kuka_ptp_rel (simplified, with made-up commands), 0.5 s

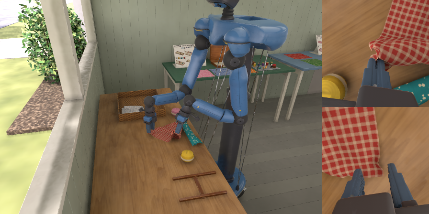R joints -24 18 81 0 -99 -113, 509 -26 46, 0 0 -100, 69 73 0, 40. L joints -24 -19 131 -8 -96 -18, 355 124 107, 31 0 -95, -62 -76 -20, 2. Torso joints 723. Base. Camera 714 1256 929, -19 -86 -48, -97 22 -2

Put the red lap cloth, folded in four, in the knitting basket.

R: PTP_REL {A1 -0.20, A2 0.08, A3 -4.82, A4 0.00, A5 4.74, A6 0.20}
L: GRIP(3.4)
